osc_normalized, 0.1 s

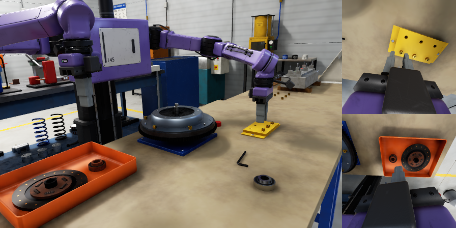R 410 -343 223, 0 0 -100, 27 -96 0, 0. L 641 230 68, 0 0 -100, -13 99 0, 25. Base. Camera 997 -664 361, -65 71 -28, 75 66 -5

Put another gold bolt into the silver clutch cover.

[0.000, 0.000, 0.000, 0.000, 0.000, 0.000, 0.99, 0.000, 0.005, -0.001, -0.002, 0.004, 0.003, 0.47, 0.000, 0.000, 0.000]
